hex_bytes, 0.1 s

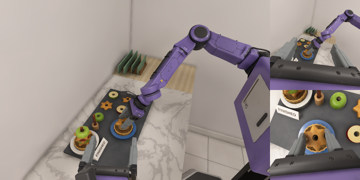R -26 630 521, -55 83 -10, -18 0 98, 53. L -36 377 238, 7 7 100, 100 -6 -6, 94. Camera 709, 3 64 77, 100 -5 0

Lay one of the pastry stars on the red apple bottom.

80080080080080080077C800800800800800800000
